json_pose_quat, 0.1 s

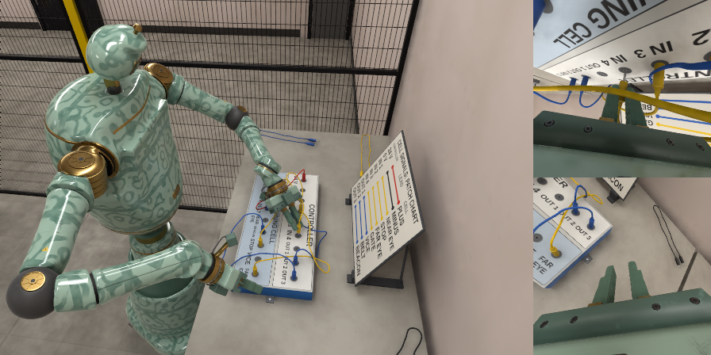R 479 -347 187, 68 18 -71, 66 -55 50, 22. L 565 -48 94, 53 -52 -67, 70 72 0, 12. Base. Camera 607 -852 1024, -13 73 -67, 99 15 -2
{"right": {"position": [0.479, -0.347, 0.187], "rotation": [0.100, 0.801, 0.461, 0.369], "gripper": 0.022}, "left": {"position": [0.565, -0.048, 0.094], "rotation": [0.377, 0.345, 0.846, -0.153], "gripper": 0.012}, "base": [0.000, 0.000, 0.000]}

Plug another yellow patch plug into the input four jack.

{"left": {"position": [0.565, -0.048, 0.088], "gripper": 0.000}}
